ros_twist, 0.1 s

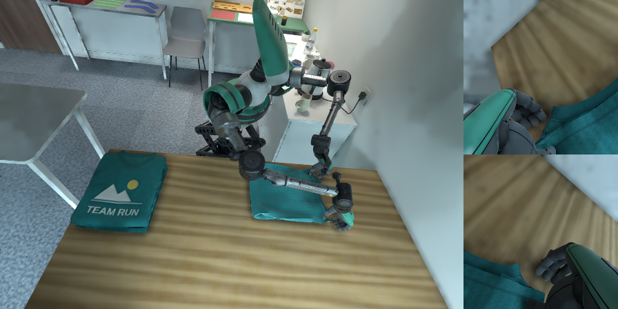R 682 -139 24, -19 -15 -97, 77 60 -24, 38, tips 15 20 124, 21 73 125, 4 74 125, -12 74 122, -28 76 109. L 522 20 24, -15 -15 -98, -71 -67 21, 40, tips 15 -19 124, 21 -74 126, 4 -74 125, -12 -75 122, -28 -77 110. Base. Camera 574 -747 829, -39 52 -76, 72 69 10

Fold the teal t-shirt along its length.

right_twist: {linear: {x: -0.001, y: -0.005, z: -0.013}, angular: {x: 0.00, y: 0.00, z: 0.00}}
right_gripper: {position: 0.038}
right_thumb: {thumb_x: 0.000, thumb_y: 0.000, thumb_z: 0.000}
right_index: {index_x: 0.000, index_y: 0.000, index_z: 0.000}
right_middle: {middle_x: 0.000, middle_y: 0.000, middle_z: 0.000}
right_ring: {ring_x: 0.000, ring_y: 0.000, ring_z: 0.000}
right_little: {little_x: 0.000, little_y: 0.000, little_z: 0.000}
left_twist: {linear: {x: 0.001, y: 0.000, z: -0.007}, angular: {x: 0.00, y: 0.00, z: 0.00}}
left_gripper: {position: 0.040}
left_thumb: {thumb_x: 0.000, thumb_y: 0.000, thumb_z: 0.000}
left_index: {index_x: 0.000, index_y: 0.000, index_z: 0.000}
left_middle: {middle_x: 0.000, middle_y: 0.000, middle_z: 0.000}
left_ring: {ring_x: 0.000, ring_y: 0.000, ring_z: 0.000}
left_little: {little_x: 0.000, little_y: 0.000, little_z: 0.000}
cmd_vel: {linear: {x: 0.000, y: 0.000}, angular: {z: 0.00}}
